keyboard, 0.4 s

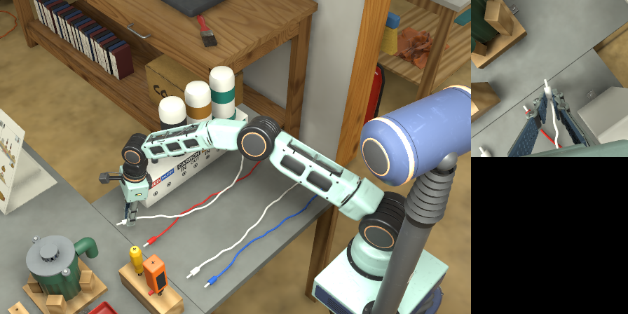R -322 1362 1028, -20 98 -7, -39 -1 92, 14. Base. Camera 1422, 0 73 68, 100 0 0

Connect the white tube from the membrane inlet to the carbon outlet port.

> d84 r23 w16 k1 e16 x14
